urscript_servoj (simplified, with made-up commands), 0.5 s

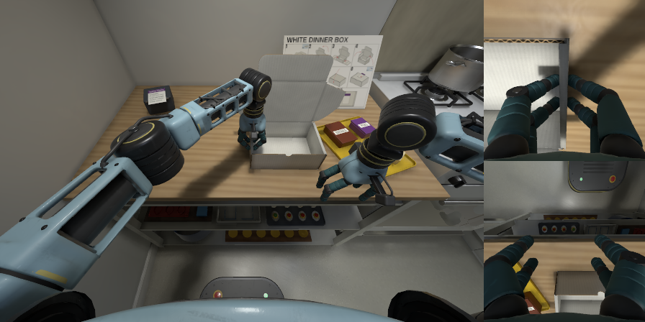R joints 77 77 -71 136 93 -97 -32, 344 -255 970, 0 0 -100, -1 100 0, 80, tips 18 -49 131, 19 48 132, -19 48 131, -19 -48 131. L joints 81 -10 -76 37 72 -92 -45, 568 -36 908, 0 0 -100, 1 100 0, 5, tips 19 9 130, 19 -11 130, -19 -12 130, -19 10 130. Torso joints 678. Base. Head 0 52. Camera 129 -2 1371, 61 0 -79, 0 -100 0
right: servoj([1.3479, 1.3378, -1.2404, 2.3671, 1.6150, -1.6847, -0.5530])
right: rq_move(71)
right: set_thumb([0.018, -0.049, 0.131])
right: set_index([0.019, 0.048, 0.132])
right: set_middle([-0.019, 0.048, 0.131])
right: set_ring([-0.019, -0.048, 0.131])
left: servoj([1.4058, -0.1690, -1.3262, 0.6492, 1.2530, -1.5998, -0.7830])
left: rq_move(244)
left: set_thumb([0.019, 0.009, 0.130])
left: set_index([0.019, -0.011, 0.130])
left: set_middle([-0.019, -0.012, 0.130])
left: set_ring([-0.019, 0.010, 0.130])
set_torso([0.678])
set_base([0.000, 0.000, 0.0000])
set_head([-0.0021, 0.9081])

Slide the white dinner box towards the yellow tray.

right: servoj([1.3485, 1.3342, -1.2399, 2.3672, 1.6153, -1.6860, -0.5493])
right: set_index([0.019, 0.049, 0.132])
right: set_middle([-0.019, 0.049, 0.131])
left: servoj([1.4033, -0.1572, -1.3253, 0.6690, 1.2527, -1.6032, -0.7753])
left: set_thumb([0.019, 0.011, 0.130])
left: set_index([0.019, -0.012, 0.130])
left: set_middle([-0.019, -0.013, 0.130])
set_base([0.000, 0.000, -0.0003])
